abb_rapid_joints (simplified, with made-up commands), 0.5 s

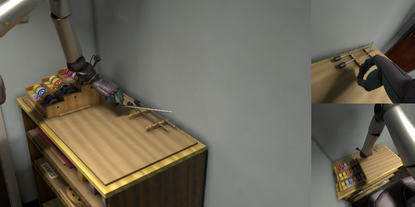R joints 3 63 14 101 70 -50 -10, 583 -37 70, 25 -3 -97, 45 -88 14, 20, tips 15 29 124, 24 64 126, 6 63 125, -10 42 56, -21 40 53. Torso joints 720. Base. Camera -114 -1224 784, 54 70 -46, 79 -61 0
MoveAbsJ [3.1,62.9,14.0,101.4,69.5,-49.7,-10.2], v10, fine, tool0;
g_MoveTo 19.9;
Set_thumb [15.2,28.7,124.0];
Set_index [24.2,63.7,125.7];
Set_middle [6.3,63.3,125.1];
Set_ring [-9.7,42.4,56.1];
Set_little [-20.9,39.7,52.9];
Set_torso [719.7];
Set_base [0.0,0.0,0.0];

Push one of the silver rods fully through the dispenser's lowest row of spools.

MoveAbsJ [14.8,58.5,9.7,121.7,24.3,-48.2,3.1], v200, fine, tool0;
g_MoveTo 5.2;
Set_thumb [16.9,47.8,117.9];
Set_index [22.2,52.7,122.4];
Set_middle [6.0,54.4,121.7];
Set_ring [-9.9,41.9,56.5];
Set_little [-20.3,39.6,53.3];
Set_base [0.0,-0.1,0.0];
